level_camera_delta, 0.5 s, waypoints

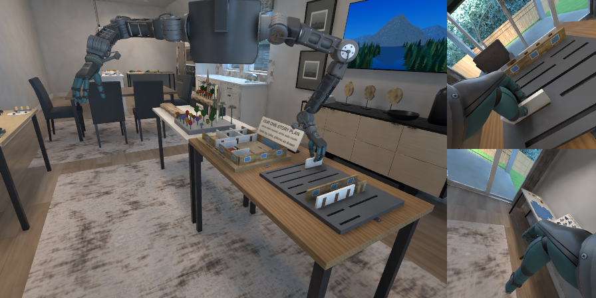R -523 160 937, 0 100 0, -17 0 -99, 96, tips 15 -12 123, 21 106 124, 4 106 125, -13 107 122. L 482 479 1084, 3 100 -6, -46 7 89, 3, tips 15 -36 124, 23 -54 125, 7 -54 124, -10 -40 63. Base. Camera 1366, 1 37 93, 100 -2 0

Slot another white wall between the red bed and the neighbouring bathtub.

Rt500500500 L460418489500500500497t501487496i499506498m499506497r500500495 B500500500
